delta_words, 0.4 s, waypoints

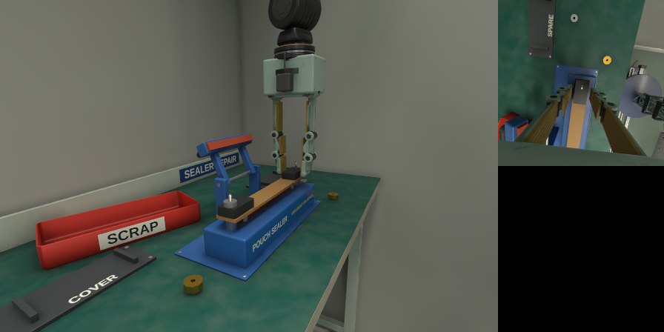R 104 147 634, 0 100 0, 85 0 -53, 48. Camera 257, -1 23 97, 100 3 0

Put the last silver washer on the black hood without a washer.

R right 24 up 32 away 37 tipaway 0 close 12
